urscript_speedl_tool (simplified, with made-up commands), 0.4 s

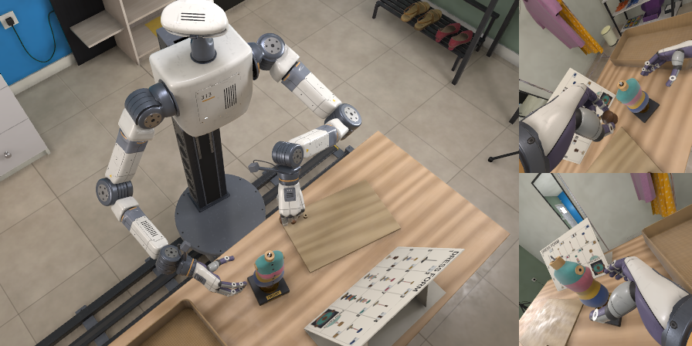R -76 1488 574, 85 37 38, 41 0 -91, 82, tips 15 -2 124, 21 96 126, 4 95 125, -12 96 122, -28 97 106. L 76 1336 692, 0 100 0, -10 0 100, 12, tips 15 -27 124, 15 -64 126, 7 -45 63, -10 -42 56, -22 -42 51. Base. Camera 1673, 0 84 54, 100 0 0

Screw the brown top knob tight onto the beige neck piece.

right: speedl(in_tool([0.006, 0.054, 0.103, 0.02, 0.04, 0.00]), a=5)
right: rq_move(36)
right: set_thumb([0.000, 0.000, 0.000])
right: set_index([0.000, 0.000, 0.000])
right: set_middle([0.000, 0.000, 0.000])
right: set_ring([0.000, 0.000, 0.000])
right: set_little([0.000, 0.000, 0.000])
left: speedl(in_tool([0.048, -0.080, -0.001, 0.00, 0.00, -0.69]), a=5)
left: rq_move(255)
left: set_thumb([0.000, 0.000, 0.000])
left: set_index([0.000, 0.000, 0.000])
left: set_middle([0.000, 0.000, 0.000])
left: set_ring([0.000, 0.000, 0.000])
left: set_little([0.000, 0.000, 0.000])
set_base([0.000, 0.000, 0.000])
